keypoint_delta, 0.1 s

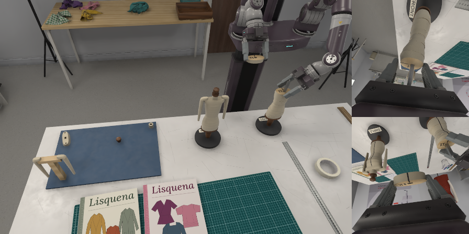R 357 551 876, 7 74 -67, 99 0 11, 78. L 526 710 840, -67 74 -3, 13 7 -99, 63. Base. Camera 975, 1 73 68, 100 -1 0

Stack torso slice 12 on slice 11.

R500500500511500501491500499 L500500500501502493500501505 B500500500
